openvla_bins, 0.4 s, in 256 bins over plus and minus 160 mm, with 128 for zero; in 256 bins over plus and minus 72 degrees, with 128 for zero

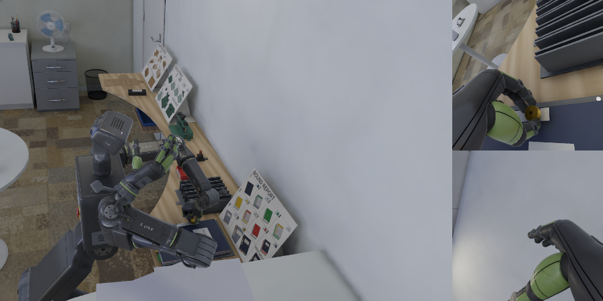R -206 -27 1220, 10 -89 44, 93 -7 -36, 96, tips 15 -12 123, 21 106 124, 4 106 125, -13 107 122, -28 104 102. L -150 319 1963, -10 86 49, 70 41 -58, 18, tips 16 -30 124, 23 -64 125, 6 -62 125, -10 -40 60, -21 -40 53. Base. Camera 2117, 10 -86 -50

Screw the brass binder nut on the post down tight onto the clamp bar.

128 128 128 128 128 128 255 128 128 128 128 128 128 128 128 128 128 128 128 128 128 128 127 127 129 119 205 172 6 128 127 128 128 130 128 128 129 127 128 127 126 128 127 127 128 128 128
